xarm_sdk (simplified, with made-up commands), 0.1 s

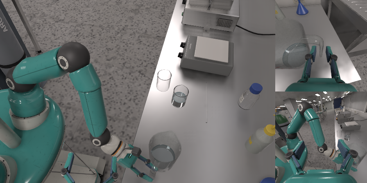R 458 -81 354, -16 98 -7, 98 15 -16, 96. L 611 -14 86, 83 -25 -50, -30 -95 -4, 30. Camera 609 -261 902, -11 59 -80, 98 19 0
right.set_servo_cartesian([457.8, -81.4, 354.3, -114.2, -80.2, 33.2])
right.set_gripper_position(850)
left.set_servo_cartesian([610.6, -13.8, 86.1, -175.6, -60.0, -21.6])
left.set_gripper_position(268)

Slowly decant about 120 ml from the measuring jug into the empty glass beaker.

right.set_servo_cartesian([457.6, -81.4, 354.4, -114.3, -80.3, 33.3])
left.set_servo_cartesian([623.2, -17.6, 79.6, -175.6, -60.0, -21.6])
